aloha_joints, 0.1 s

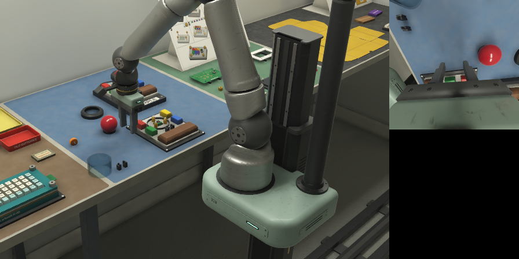R joints 84 16 11 124 -5 40 -67, 148 -388 56, 0 0 -100, -5 -100 0, 44. Torso joints 446. Base. Camera 1028 763 883, -62 -61 -50, -71 70 3
[1.462, 0.286, 0.187, 2.160, -0.087, 0.704, -1.165, 0.40, 0.446, 0.000, 0.000, 0.000]

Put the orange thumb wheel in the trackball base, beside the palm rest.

[1.374, 0.380, 0.185, 2.018, -0.105, 0.754, -1.052, 0.40, 0.446, 0.000, 0.000, 0.000]
